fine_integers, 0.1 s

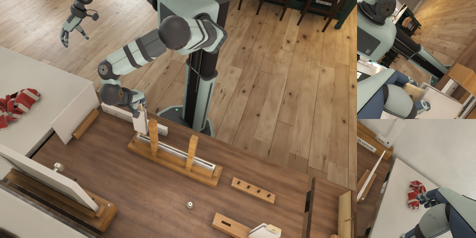R 492 -217 348, 0 0 -100, 100 0 0, 81, tips 13 -10 103, 18 89 104, 3 90 105, -11 90 102. L 434 245 298, -1 1 -100, 90 44 -1, 13, tips 12 -23 104, 17 -49 106, 5 -49 105, -11 -47 103. Base. Camera 647 765 1007, -36 -46 -81, -82 58 4
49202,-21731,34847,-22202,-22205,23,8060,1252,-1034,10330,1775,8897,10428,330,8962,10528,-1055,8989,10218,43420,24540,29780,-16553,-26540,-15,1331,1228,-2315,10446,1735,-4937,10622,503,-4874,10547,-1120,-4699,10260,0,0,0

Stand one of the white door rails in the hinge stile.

49193,-21731,34850,-22210,-22213,11,8060,1251,-1033,10330,1776,8897,10428,329,8961,10529,-1056,8988,10219,43371,24568,29628,-16646,-26427,-24,0,1401,-6711,7851,1590,-2087,9056,416,-3701,9929,-924,-3671,9804,3,-1,-1
